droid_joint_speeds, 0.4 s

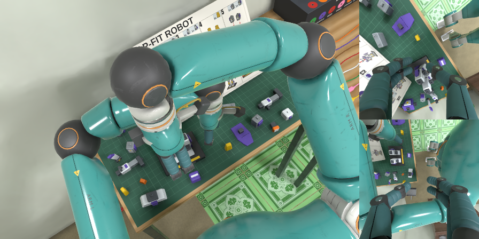R joints 158 33 -59 85 -47 112 95, 283 64 378, -3 0 -100, -99 -15 3, 32, tips 0 -26 146, 12 24 146, -12 24 147. L joints 131 35 -71 100 -76 94 -114, 411 -62 139, 2 -1 -100, -87 50 -2, 27, tips 0 23 145, 12 -22 147, -12 -21 146. Torso joints 353. Base. Camera 64 62 898, 48 -6 -88, -34 -93 -12

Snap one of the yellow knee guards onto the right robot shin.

[0.00, 0.00, 0.00, 0.00, 0.00, 0.00, 0.00, 0.74, 0.000, 0.000, 0.000, 0.000, 0.000, 0.000, 0.000, 0.000, 0.000, -0.19, -0.30, -0.07, -0.11, -0.30, -0.12, -1.11, 0.78, 0.000, 0.000, 0.000, 0.000, 0.000, 0.000, 0.000, 0.000, 0.000, 0.000, 0.000, 0.000, 0.000]
